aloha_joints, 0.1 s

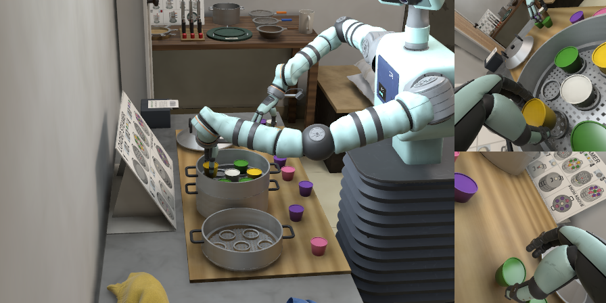R joints 6 88 -29 119 76 -34 18, 381 -358 77, 0 0 -100, 87 49 0, 56, tips 13 5 105, 18 74 106, 3 74 106. L joints 72 20 -38 45 113 -93 -37, 596 45 146, 0 0 -100, 0 100 0, 34, tips 13 -15 104, 18 -62 105, 4 -61 105. Torso joints 284. Base. Camera 703 1670 999, -8 -89 -44, -100 9 1
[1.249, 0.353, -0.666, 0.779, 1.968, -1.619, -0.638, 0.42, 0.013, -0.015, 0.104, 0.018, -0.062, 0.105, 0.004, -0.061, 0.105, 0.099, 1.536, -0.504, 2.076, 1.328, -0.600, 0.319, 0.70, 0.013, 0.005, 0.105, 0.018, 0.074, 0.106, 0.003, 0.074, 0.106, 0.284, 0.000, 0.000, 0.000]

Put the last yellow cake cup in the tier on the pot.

[1.250, 0.351, -0.666, 0.774, 1.967, -1.619, -0.640, 0.24, 0.014, -0.031, 0.101, 0.018, -0.050, 0.103, 0.004, -0.055, 0.104, 0.099, 1.536, -0.503, 2.079, 1.324, -0.603, 0.325, 0.70, 0.013, 0.005, 0.105, 0.018, 0.075, 0.106, 0.003, 0.074, 0.106, 0.284, 0.000, 0.000, 0.000]
